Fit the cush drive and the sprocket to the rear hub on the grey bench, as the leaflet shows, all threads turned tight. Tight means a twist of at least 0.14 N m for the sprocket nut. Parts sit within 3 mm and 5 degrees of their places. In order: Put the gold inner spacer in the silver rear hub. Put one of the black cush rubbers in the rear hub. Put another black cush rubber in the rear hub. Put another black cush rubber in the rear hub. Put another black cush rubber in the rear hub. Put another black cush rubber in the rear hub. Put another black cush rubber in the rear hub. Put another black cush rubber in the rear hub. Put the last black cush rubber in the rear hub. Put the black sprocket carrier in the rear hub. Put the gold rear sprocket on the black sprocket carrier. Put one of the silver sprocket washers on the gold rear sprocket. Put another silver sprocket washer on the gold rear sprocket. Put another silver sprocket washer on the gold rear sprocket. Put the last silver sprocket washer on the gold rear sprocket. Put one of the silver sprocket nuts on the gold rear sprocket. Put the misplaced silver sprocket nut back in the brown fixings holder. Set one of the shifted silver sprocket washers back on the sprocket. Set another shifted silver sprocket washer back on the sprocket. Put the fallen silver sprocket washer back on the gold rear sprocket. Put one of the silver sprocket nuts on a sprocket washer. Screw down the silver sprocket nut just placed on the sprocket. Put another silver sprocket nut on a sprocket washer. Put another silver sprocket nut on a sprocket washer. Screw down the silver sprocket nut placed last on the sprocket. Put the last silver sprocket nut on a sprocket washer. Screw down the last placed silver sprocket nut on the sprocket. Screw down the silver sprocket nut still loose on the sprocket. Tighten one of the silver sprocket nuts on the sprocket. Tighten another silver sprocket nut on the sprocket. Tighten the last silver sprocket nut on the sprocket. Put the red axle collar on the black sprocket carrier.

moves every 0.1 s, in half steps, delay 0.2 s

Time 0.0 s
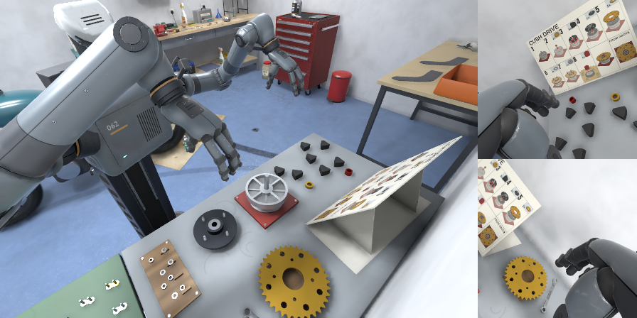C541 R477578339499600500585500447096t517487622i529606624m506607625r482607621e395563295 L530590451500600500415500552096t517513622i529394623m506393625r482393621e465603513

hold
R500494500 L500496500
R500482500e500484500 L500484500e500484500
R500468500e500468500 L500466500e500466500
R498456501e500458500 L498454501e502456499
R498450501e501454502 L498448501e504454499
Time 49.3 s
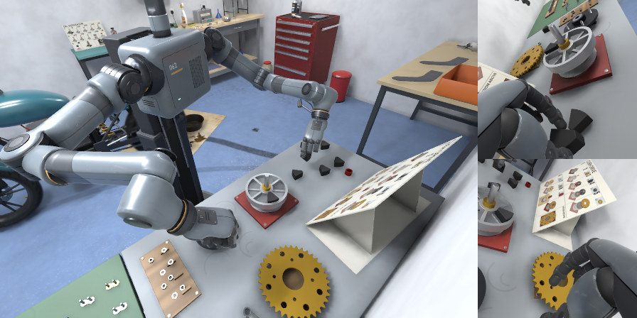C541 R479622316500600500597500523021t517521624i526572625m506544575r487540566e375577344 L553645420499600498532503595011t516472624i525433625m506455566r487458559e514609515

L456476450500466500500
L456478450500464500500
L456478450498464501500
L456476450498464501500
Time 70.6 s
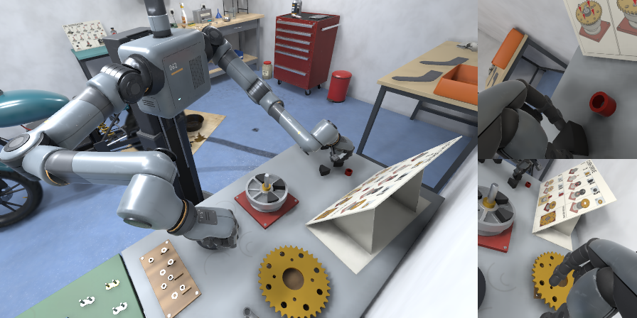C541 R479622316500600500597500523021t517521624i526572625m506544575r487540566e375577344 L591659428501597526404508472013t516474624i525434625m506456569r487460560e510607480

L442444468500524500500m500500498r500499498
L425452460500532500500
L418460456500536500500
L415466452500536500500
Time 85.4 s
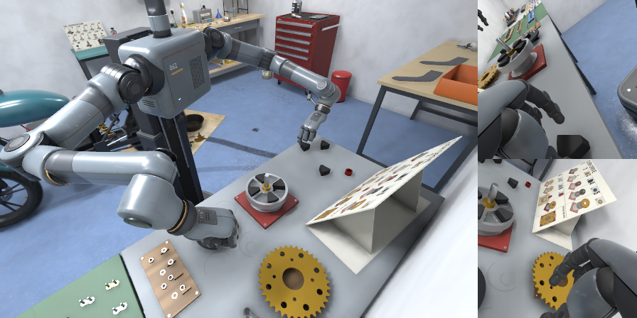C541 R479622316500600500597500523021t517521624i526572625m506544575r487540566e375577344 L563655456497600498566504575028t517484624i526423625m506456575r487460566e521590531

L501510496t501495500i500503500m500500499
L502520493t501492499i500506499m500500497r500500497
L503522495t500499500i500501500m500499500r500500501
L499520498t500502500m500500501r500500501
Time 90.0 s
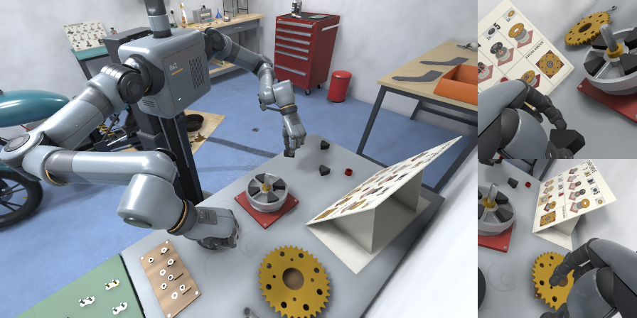C541 R479622316500600500597500523021t517521624i526572625m506544575r487540566e375577344 L538639419501600496459504591012t516473624i525434625m506455565r487458559e516598534

L470486458500462500500
L470486458500462500500e499524432
L470486458500464500500
L473486460500464500500t502493498
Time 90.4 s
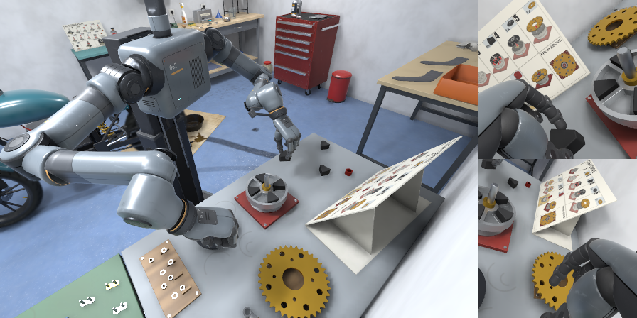C541 R479622316500600500597500523021t517521624i526572625m506544575r487540566e375577344 L531636410502600496434504575012t516473624i525434625m506455565r487458559e514607521

L470484458500462500500
L470486458502462499500
L470488458502462499500
L471496460500464500500
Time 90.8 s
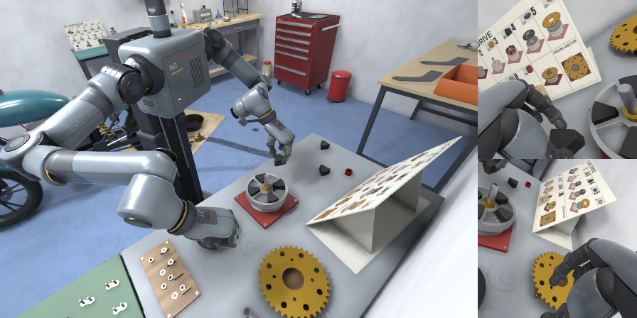C541 R479622316500600500597500523021t517521624i526572625m506544575r487540566e375577344 L525633401503600496416504553012t517473623i525434625m506455565r487458559e512611505

L471508462500466500500
L478520471500474500500
L487534483499486498500e488502478
L497532495499494498500
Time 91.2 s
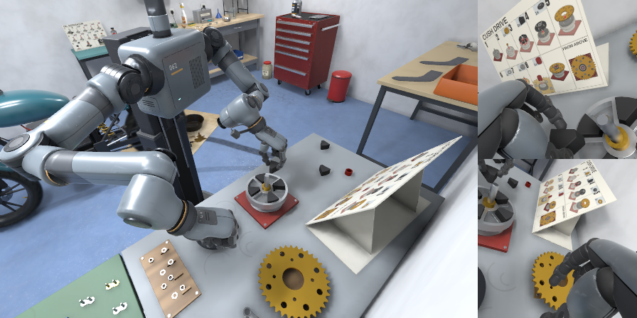C541 R479622316500600500597500523021t517521624i526572625m506544575r487540566e375577344 L519634392503600498404504529012t517473623i525434625m506455565r487458559e507613488

L500516500
hold
hold
hold
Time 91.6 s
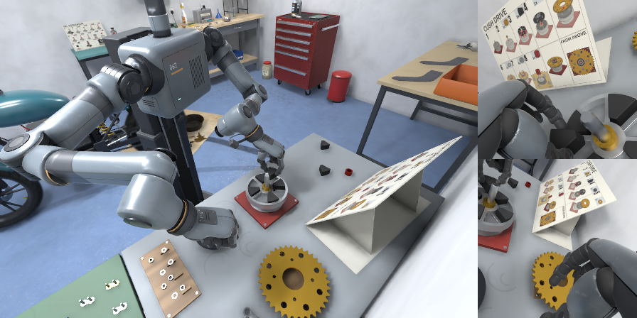C541 R479622316500600500597500523021t517521624i526572625m506544575r487540566e375577344 L518639391505600498403505525012t517473623i525434625m506455565r487458559e505614485

hold
L501508502501498502500
L502516501
L501518502
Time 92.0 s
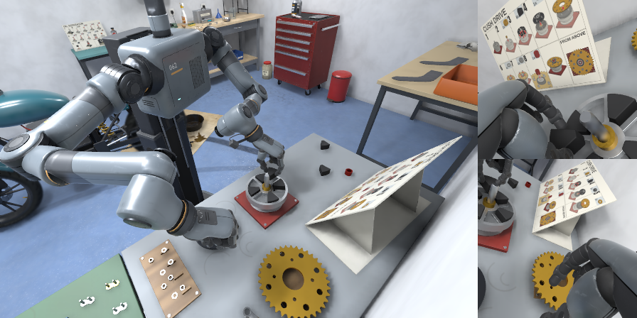C541 R479622316500600500597500523021t517521624i526572625m506544575r487540566e375577344 L518639391504600498403505525012t517473623i525434625m506455565r487458559e505614485

L501516502
L500514500
L500512500
hold
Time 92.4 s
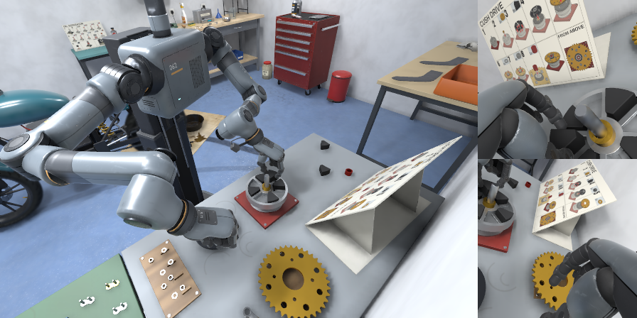C541 R479622316500600500597500523021t517521624i526572625m506544575r487540566e375577344 L518643391504600498403504524012t517473623i525434625m506455565r487458559e505615486

hold
L500500500
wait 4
L498500501
hold
hold
Lt501495500i499506499
Lt501499500i500502500
Lt500501500i500499500
Lt500502500
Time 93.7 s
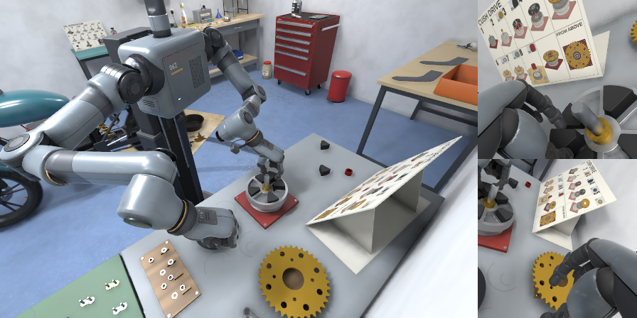C541 R479622316500600500597500523021t517521624i526572625m506544575r487540566e375577344 L518644391504600498403504524012t517472623i525434625m506455565r487458559e504615486

Lt500503500i500499500
Lt500504500i500498500
Lt500507500i500495500m500500501r500500501
Lt500509500m500501505r500501504
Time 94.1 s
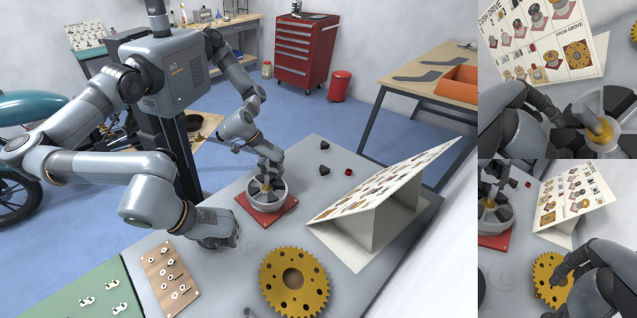C541 R479622316500600500597500523021t517521624i526572625m506544575r487540566e375577344 L518644391504600498403504524013t517473623i525431625m506455565r487458559e504615486

Lt500510501m500500506r500501505
Lt500511501m500500506r500501505
Lt500511501m500500505r500501504
Lt500512501i500501499r500500503
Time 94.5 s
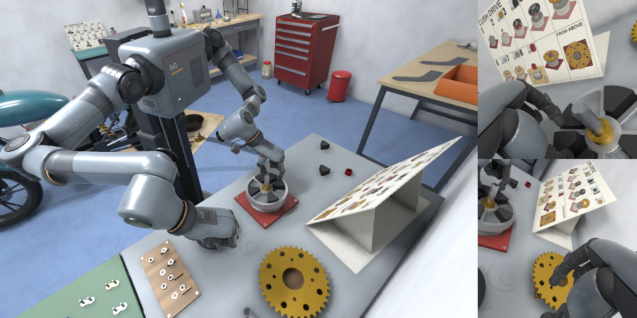C541 R479622316500600500597500523021t517521624i526572625m506544575r487540566e375577344 L518644391504600498403504524017t517475622i526427625m506456569r487459562e504615486

Li500501500r500500502
Lt500513502m500500501
hold
Lt500514502
L494494500
